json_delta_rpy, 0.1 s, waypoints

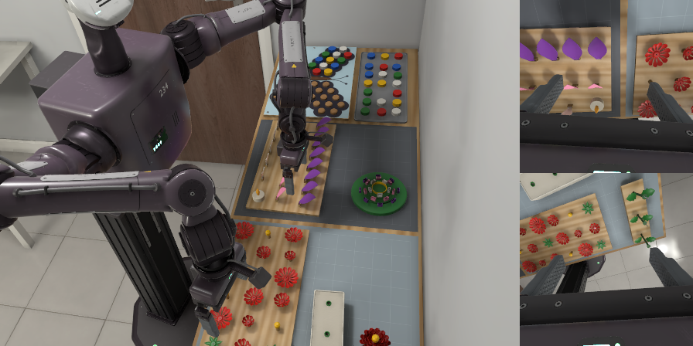R 441 -308 378, 0 0 -100, 0 -100 0, 110. L 368 196 165, 0 -2 -100, 7 -100 2, 110. Base. Camera 756 -654 1191, -35 59 -73, 91 40 -11

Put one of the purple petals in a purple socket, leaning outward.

{"right": {"position": {"x": 0.0, "y": -0.8, "z": -0.2}, "rotation": {"roll": 0.0, "pitch": -0.1, "yaw": 0.0}}, "left": {"position": {"x": -2.2, "y": 3.5, "z": -2.6}, "rotation": {"roll": 0.7, "pitch": 0.0, "yaw": 4.0}}, "base": {"forward": 0.0, "left": -0.2, "turn_left": 0.0}}
